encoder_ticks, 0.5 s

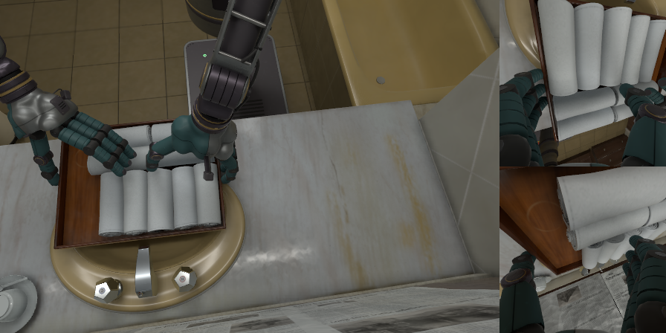R joints 70 51 37 106 -25 8 -115, 685 -472 115, 54 30 -79, 2 93 36, 202, tips 0 -126 229, 37 116 235, 0 116 235, -37 116 235. L joints -19 66 -2 90 0 20 107, 708 -193 107, 8 -34 -94, -2 -94 33, 175, tips 0 103 232, 37 -100 235, 0 -100 235, -37 -101 235. Torso joints 238. Camera 1023 -86 914, -34 7 -94, 14 99 2
2843,2629,2473,3255,1762,2134,745,202,0,-126,229,37,116,235,0,116,235,-37,116,235,1832,2796,2026,3068,2051,2278,3260,175,0,103,232,37,-100,235,0,-100,235,-37,-101,235,238

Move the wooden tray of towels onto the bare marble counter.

2775,2621,2435,3322,1774,2062,788,199,0,-79,242,37,116,235,0,116,235,-37,116,235,1905,2759,2059,3117,2051,2258,3199,159,0,103,231,37,-79,238,0,-76,237,-37,-73,237,238
